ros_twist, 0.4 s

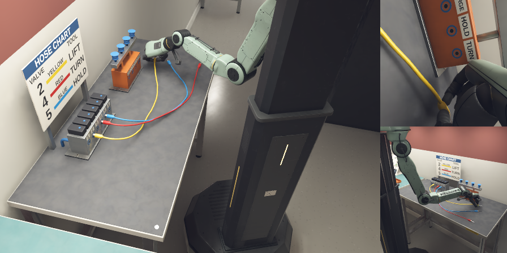R 596 374 24, 58 -5 -82, 14 99 4, 1, tips 22 41 128, 24 69 131, 8 52 82, -13 49 73. Base. Camera -889 510 976, 71 -16 -69, -18 -98 5

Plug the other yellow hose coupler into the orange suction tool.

twist: {linear: {x: -0.165, y: -0.020, z: 0.076}, angular: {x: 0.03, y: 0.04, z: 0.59}}
gripper: {position: 0.000}
thumb: {thumb_x: -0.001, thumb_y: -0.005, thumb_z: 0.002}
index: {index_x: -0.002, index_y: 0.002, index_z: 0.002}
middle: {middle_x: 0.000, middle_y: 0.002, middle_z: -0.009}
ring: {ring_x: 0.000, ring_y: 0.004, ring_z: -0.009}
cmd_vel: {linear: {x: 0.000, y: 0.000}, angular: {z: 0.000}}
